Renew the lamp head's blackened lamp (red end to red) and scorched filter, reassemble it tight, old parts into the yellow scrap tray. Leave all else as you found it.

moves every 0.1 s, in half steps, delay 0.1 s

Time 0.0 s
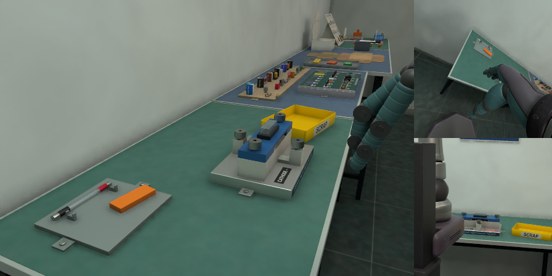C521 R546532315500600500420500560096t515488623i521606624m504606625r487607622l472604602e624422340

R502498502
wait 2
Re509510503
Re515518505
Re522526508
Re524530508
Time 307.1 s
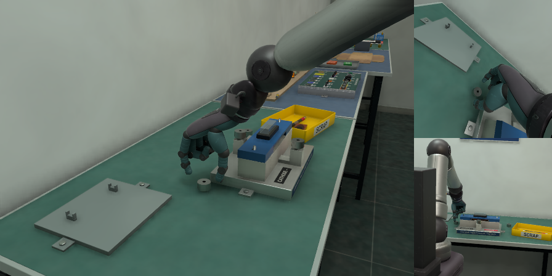C521 R497576401500600500410500544033t515514624i515580625m506544575r490540566l478539559e588474357

R502512502t500505500i500495500
R504526501
R504534501t500505500
R504530499t500504500i500496500
R502518500t500504500i500496500
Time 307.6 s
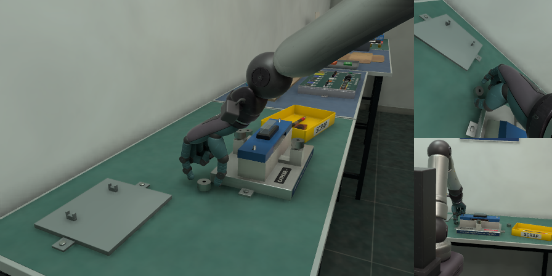C521 R497580401500600500410500544026t515518624i515575625m506544575r490540566l478539559e586476358

Rt500504500i500496500
Rt500504500i500496500
Rt500504500i500496500
Rt500505500i500496500
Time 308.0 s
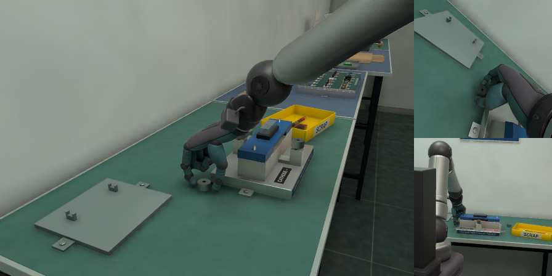C521 R497582401500600500410500544020t515522625i515571625m506544575r490540566l478539559e586476359

Rt500505500i500496500
Rt500505500i500496500
Rt500505500i500496500
Rt500505500i500496500
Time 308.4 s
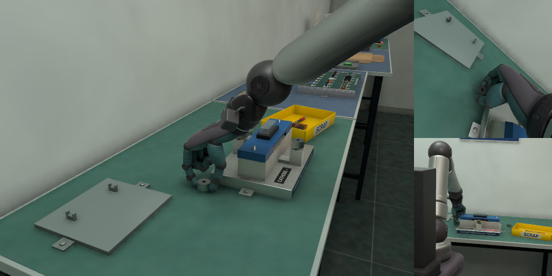C521 R497582401500600500410500544012t516528625i516566625m506544575r490540566l478539559e586476359

Rt500502499i500498499
Rt500507498i501493498m500500498r500500498l501500499
R502496500t501512496i502488496m500500497r500500497l501500497
R502476500t501514496i502486496
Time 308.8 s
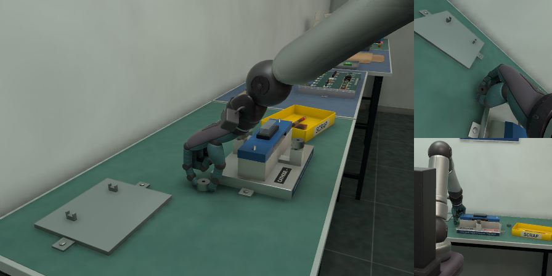C521 R497582401500600500410500544010t516529625i516565625m506544574r490540566l478539559e586476359

R504448501500498500500m500500497r500500497
R515416503500490500500m500500497r500500497l501501498
R527398505500480500500m500500497l501501498
R546398510500464500500m500500497r500500497l501501498
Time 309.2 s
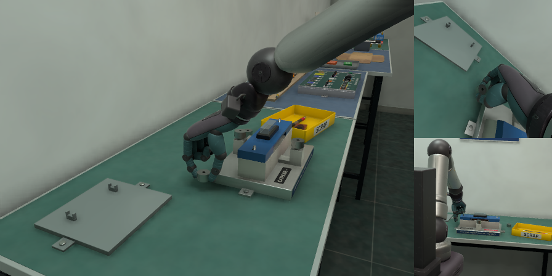C521 R498572401500600500409500541009t516530624i516564625m507544570r490540562l479540556e593472358

R563410513500450500500m500500497r500500497l500500498
R578432514498438500500e585478546
R586450515498430500500m500500497r500501497l500500498
R586474515498430500500
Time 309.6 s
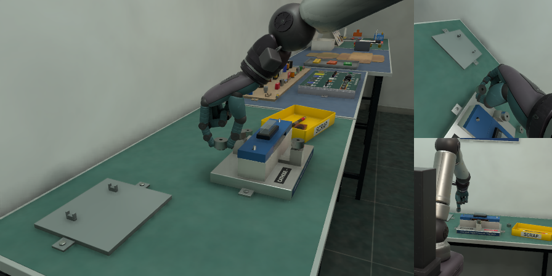C521 R509558403500600500401500512009t516530624i516564625m507544567r490540559l479540553e608467365

R580492514498434500500m500500497l500501498
R559512510498452500500
R536522506498470500500m500501498r499501499
R516520501
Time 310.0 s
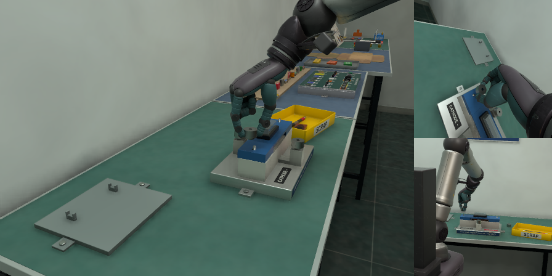C521 R522557405500600500403500476009t516530624i516564625m507544564r490541557l479541551e614468371

hold
R504500499500498500500r500502499l500501500
hold
R502498500
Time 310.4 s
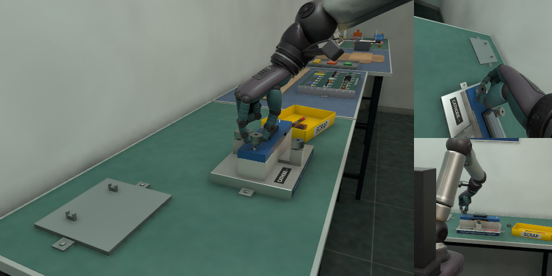C521 R523559405500600500404500473009t516530624i516564625m507545563r490542556l478541551e613468372

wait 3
R502502500
R500504500
R500506500
R500506500
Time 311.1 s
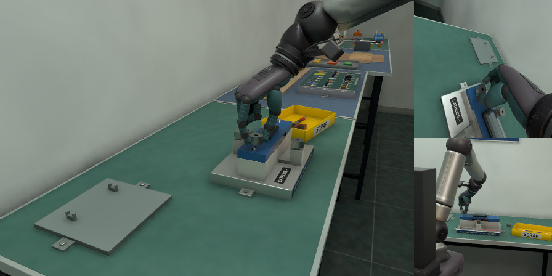C521 R523559405500600500404500472009t516530624i516564625m507545563r490543556l478542551e613468372

R502506500
hold
R504502499
hold
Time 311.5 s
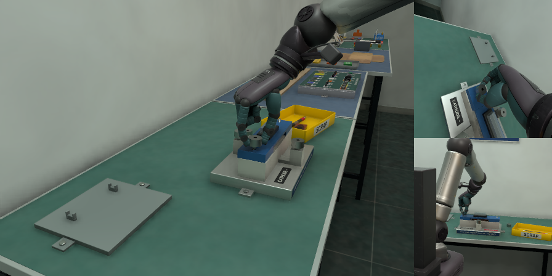C521 R522560406500600500404500472009t516530624i516565625m507545563r490543556l478542551e613468372

hold
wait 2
R502500500500540500500
R502500500500580500500
R504500497500598500500
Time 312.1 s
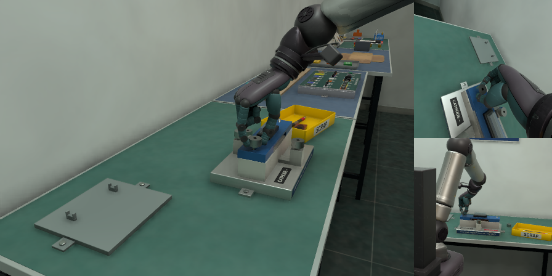C521 R522561406500600500401500484009t515530624i516565625m507545563r490543556l478542551e614467368

R504500497500592500500
R502500500500580500500
R502500500502554500500
R502500500502528500500
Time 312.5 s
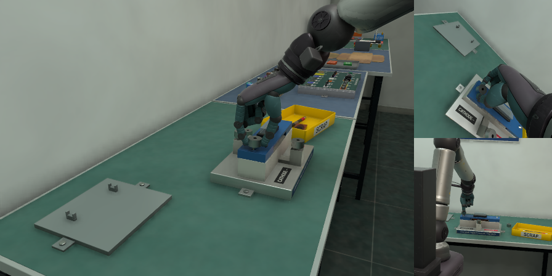C521 R522561405500600499407500537009t514530624i516565625m507545563r490543556l478542551e613464356

hold
hold
hold
R502498502t502510497i501490497
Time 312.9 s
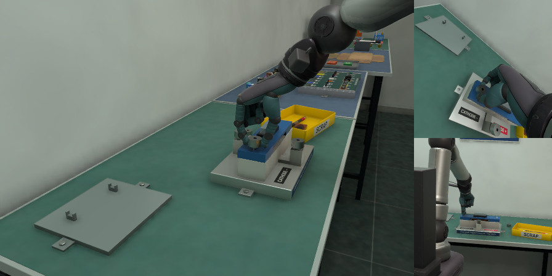C521 R522561405500600500410500544009t515530624i516565625m507545563r490543556l478542551e612464355

R502496502t501503499i500496499
Rt500499500i500501500
Rt499497500i500503500
Rt500496500i501505500
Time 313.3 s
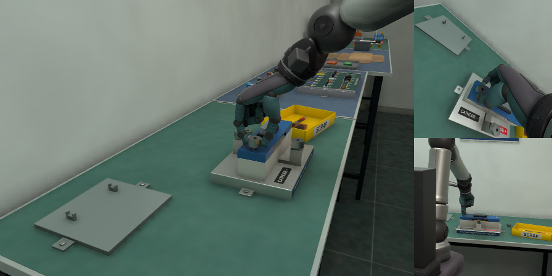C521 R522560405500600500410500544012t515528624i516566625m507545563r490543556l478542551e612464355

Rt500483500i500516500m500499505r500498504l501498502
Rt500486500i499513500m500499506r500499503l501497503
R502498500i499509500m500500507r500498507l501498506
Rt500497500m500500506r500500504l500499505
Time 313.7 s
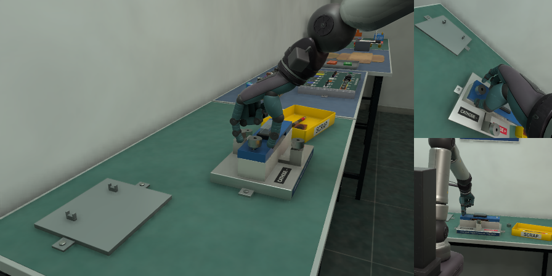C521 R522560406500600500410500544033t515514624i515580625m507544568r490541560l479539554e612464355

Rm500500505r500499503
Rr500500502l500500502
Rm500500502r500500502l500500502
Rr500500502
Rr500500502
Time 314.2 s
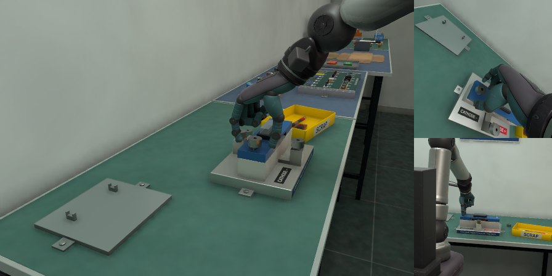C521 R522560406500600500410500544034t515513624i515580625m507544574r490541564l478539559e612464355

hold
Rr500499501
R508498501
R538500499
R571502497
R578502492
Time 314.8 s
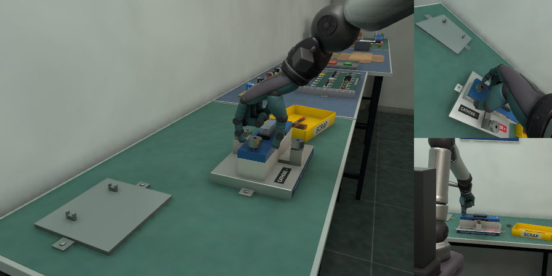C521 R525560405500600500410500544033t515513624i515580625m507544574r490540566l478539559e614464354

R562502485
R533502472i501493500
R505500462i501493500
R477500462
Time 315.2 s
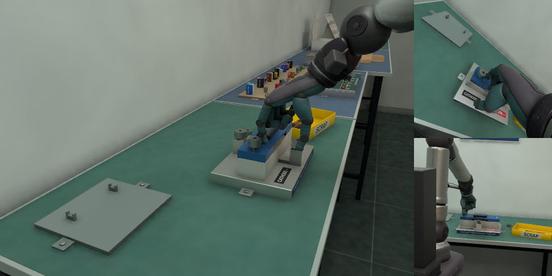C521 R535561402500600500410500544033t515513624i514579625m507544574r490540566l478539559e622462350

R458502469i501499500
R449502487i502502501
R454502506i501507501
R474502525i500510501
